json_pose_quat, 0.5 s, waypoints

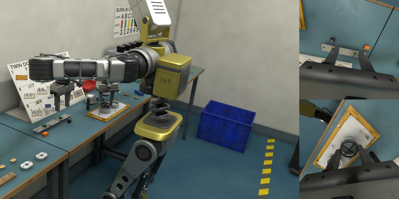R 312 -88 65, 0 0 -100, 64 77 1, 50. L 380 186 122, 1 0 -100, 2 100 0, 54. Base. Camera -421 1150 713, 33 -86 -38, -90 -41 13
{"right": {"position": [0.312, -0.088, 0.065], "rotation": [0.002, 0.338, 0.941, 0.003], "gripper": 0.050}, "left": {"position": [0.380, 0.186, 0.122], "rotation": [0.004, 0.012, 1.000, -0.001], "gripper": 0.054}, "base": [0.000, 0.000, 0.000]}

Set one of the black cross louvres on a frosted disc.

{"right": {"position": [0.312, -0.088, 0.051], "rotation": [-0.001, 0.340, 0.940, 0.001], "gripper": 0.040}, "left": {"position": [0.381, 0.186, 0.121], "rotation": [0.006, 0.011, 1.000, -0.001]}}
